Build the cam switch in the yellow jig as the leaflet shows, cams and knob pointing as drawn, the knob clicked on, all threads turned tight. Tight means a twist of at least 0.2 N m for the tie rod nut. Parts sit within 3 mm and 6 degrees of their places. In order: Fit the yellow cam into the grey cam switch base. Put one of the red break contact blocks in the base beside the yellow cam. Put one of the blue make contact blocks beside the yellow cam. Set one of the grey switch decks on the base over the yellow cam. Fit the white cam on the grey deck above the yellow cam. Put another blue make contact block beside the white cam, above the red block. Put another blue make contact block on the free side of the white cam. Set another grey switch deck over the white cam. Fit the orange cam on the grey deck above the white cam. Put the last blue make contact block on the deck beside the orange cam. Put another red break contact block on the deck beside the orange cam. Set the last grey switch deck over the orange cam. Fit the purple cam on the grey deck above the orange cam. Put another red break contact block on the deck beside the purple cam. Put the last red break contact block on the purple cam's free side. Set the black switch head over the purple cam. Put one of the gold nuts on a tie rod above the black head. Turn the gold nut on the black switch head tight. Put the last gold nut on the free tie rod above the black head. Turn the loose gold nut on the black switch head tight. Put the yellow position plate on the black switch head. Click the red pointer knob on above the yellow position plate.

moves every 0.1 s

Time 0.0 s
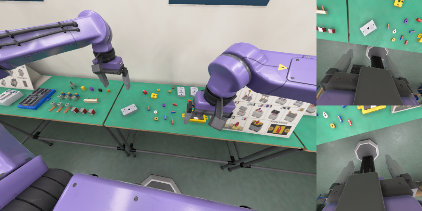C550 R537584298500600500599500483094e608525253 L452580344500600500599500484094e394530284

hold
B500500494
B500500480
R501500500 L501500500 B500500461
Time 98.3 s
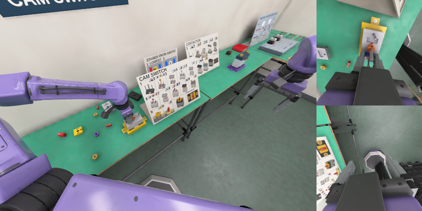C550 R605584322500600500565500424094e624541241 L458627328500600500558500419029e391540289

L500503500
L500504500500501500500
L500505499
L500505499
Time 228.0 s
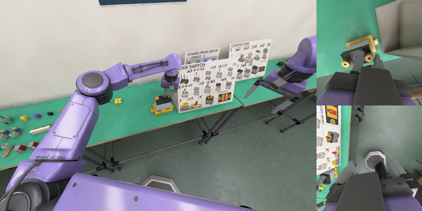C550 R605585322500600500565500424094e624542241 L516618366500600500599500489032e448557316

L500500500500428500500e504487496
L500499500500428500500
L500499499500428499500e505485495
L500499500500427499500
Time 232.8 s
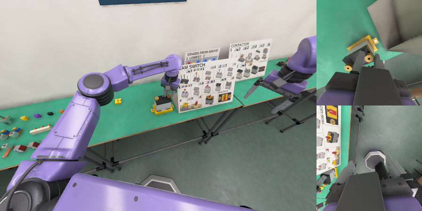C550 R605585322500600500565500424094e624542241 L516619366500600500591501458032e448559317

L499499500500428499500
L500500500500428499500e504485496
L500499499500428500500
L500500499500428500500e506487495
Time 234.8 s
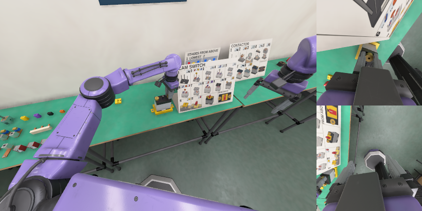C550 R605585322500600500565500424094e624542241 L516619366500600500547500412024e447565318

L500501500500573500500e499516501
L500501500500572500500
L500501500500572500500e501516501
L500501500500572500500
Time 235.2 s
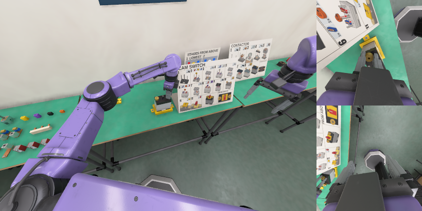C550 R605585322500600500565500424094e624542241 L516619366500600500454500411024e447570318

L500500500500573500500e500516501
L500500500500573500500
L500501500500573500500e502516499
L500501500501568500500
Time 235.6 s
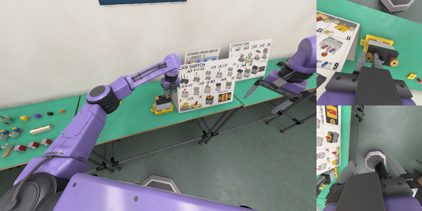C550 R605585322500600500565500424094e624542241 L516619366500600500403500477024e448574318

L500501500500548500500
L500501500500526500500
hold
hold
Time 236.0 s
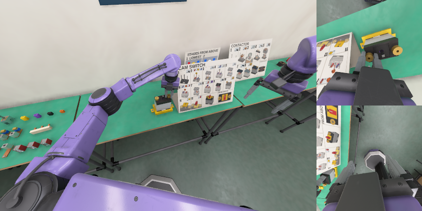C550 R605585322500600500565500424094e624542241 L516619366500600500402500520024e448576318

hold
hold
L500500500500476500510e500500500
L500500500500452500509
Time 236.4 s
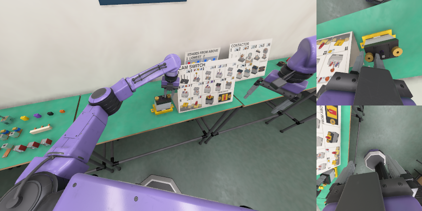C550 R605585322500600500565500424094e624542241 L516619366500600500401500515032e448576318

L500500500500433500500
L499499501500428500500e498487501
L499499500500427500500
L499500500500427500500
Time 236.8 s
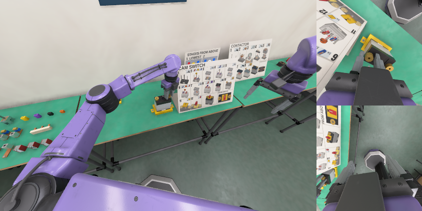C550 R605585322500600500565500424094e624542241 L516619366500600500428500430033e447573318

L500500500500428500500e498487499
L500500500500428500500
L500500500500428499500
L500499500500427500500e500485498
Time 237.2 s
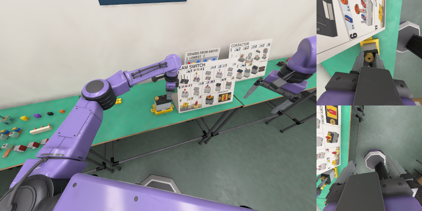C550 R605585322500600500565500424094e624542241 L516619366500600500506500400033e447567318

L500500500500427500500
L500500500500427500500e502487498
L500500500500428500500
L500499500500428499500e502486498
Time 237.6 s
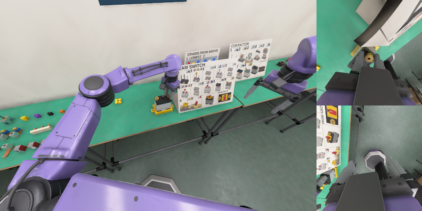C550 R605585322500600500565500424094e624542241 L516619366500600500580500440033e448562317

L500500500500427499500
L499499500500427499500e504486498
L499499500500427500500
L500499499500428500500e505486496
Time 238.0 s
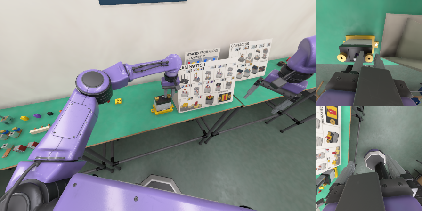C550 R605585322500600500565500424094e624542241 L516619366500600500598500521033e449557316

L500500499500428500500
L500500500500428499500e505486495
L500500500500427499500
L500500500500435499500e506488495
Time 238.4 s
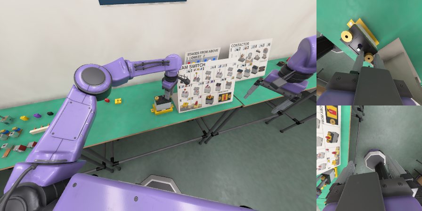C550 R605585322500600500565500424094e624542241 L516619366500600500548500588033e451551314

L500499500500475500500
L500499500500521500468
L500500500500556500500e494513506
L499501500500569500500
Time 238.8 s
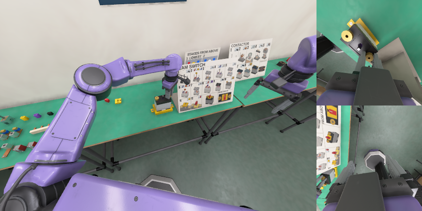C550 R605584322500600500565500424094e624542241 L516619366500600500565499576024e451551314

L499501500500572500500e492518507
L499501500500572501500
L499501501500573501500e495516504
L499500501500573501500
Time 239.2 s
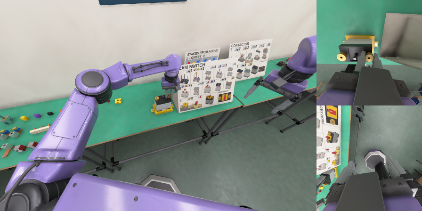C550 R605585322500600500565500424094e624542241 L516619366500600500599500511024e448556316

L499501501500573501500e496518504
L500501501500572501500
L500501501500572501500e499518503
L500501501500572500500
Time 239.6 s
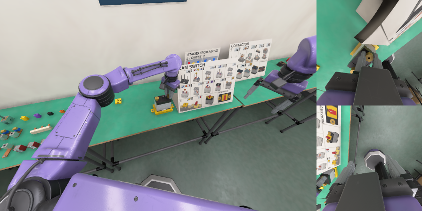C550 R605585322500600500565500424094e624542241 L516619366500600500565500424024e447562317

L500501501500573500500e498517502
L500500500500573500500
L500501500500573500500e501515502
L500501500500573500500e500516501
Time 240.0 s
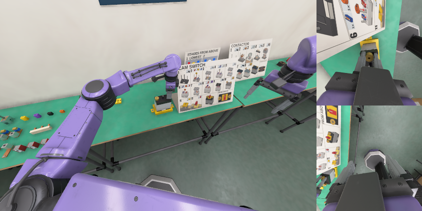C550 R605585322500600500565500424094e624542241 L516619366500600500495500400024e447567318

L500501500500573500500
L500501500500573500500e502517501
L500500500500572500500
L500500500501572500500e502516500
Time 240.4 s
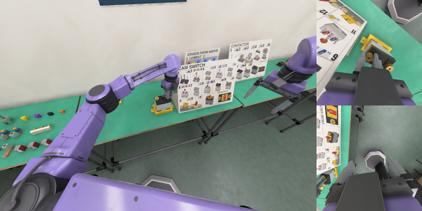C550 R605585322500600500565500424094e624542241 L516619366500600500415500447024e447573318

L500501500501572500500
L500501500501569500500e502513500
L500501500500549500500
L500501500500526500500
